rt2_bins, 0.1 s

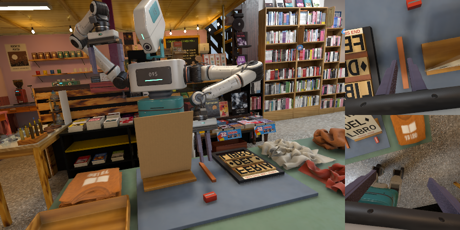R 338 -156 483, 0 0 -100, 0 -100 0, 128. L 411 275 77, 25 10 -96, 38 -93 0, 25. Base. Camera 1127 297 423, -96 -20 -20, -19 98 -8

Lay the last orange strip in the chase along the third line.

0 128 128 128 128 128 128 0 129 128 120 128 128 129 206 128 128 128
